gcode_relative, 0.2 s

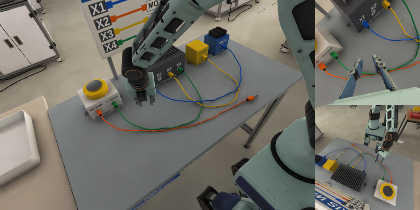R 514 207 112, 30 -16 -94, -48 -88 -1, 36. Base. Camera 59 392 651, 58 -30 -76, -56 -83 -9

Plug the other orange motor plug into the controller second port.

G91 G1 X-24.5 Y-49.8 Z-2.8 A-0.2 B0.0 C-7.6 S35.9
